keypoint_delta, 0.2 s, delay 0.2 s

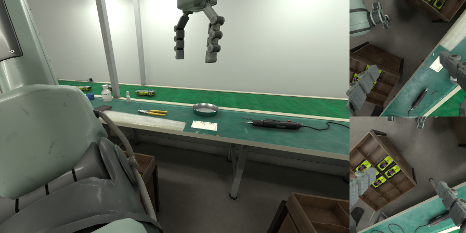R 324 90 166, 0 100 0, -49 0 87, 116. L 46 27 390, 0 100 0, -49 0 87, 116. Camera 1093, 0 42 91, 100 0 0

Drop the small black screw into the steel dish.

R500542500500500500500500500 L500542500501500501500500500
